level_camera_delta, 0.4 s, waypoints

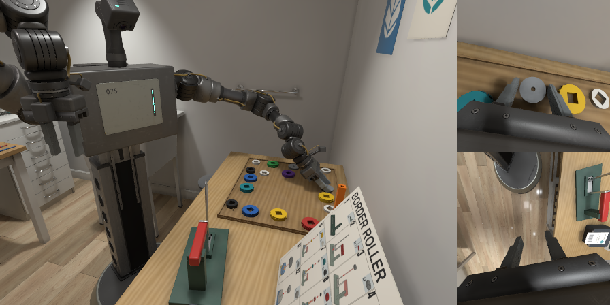R -363 224 527, 0 100 0, 100 0 -7, 45. L 408 533 900, 69 68 -24, -33 0 -94, 57. Camera 1377, 0 40 92, 100 -1 0

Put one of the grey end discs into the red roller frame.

R500500500 L500500500499500500484
